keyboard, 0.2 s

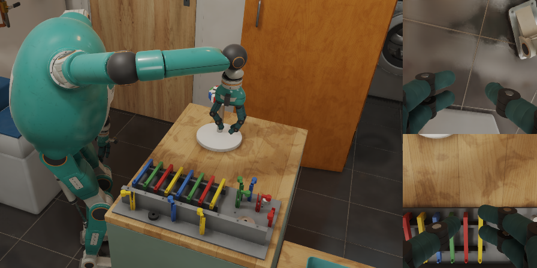R 113 731 1070, 0 100 1, 95 1 -30, 17, tips 0 -18 146, 12 16 146, -12 16 146. L -464 1457 1789, -6 100 -8, -17 -8 -98, 30, tips 0 24 146, 12 -23 147, -12 -23 147. Base. Camera 1829, 3 58 81, 100 -5 0

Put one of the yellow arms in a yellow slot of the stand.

R> a5 f26 s42 e2
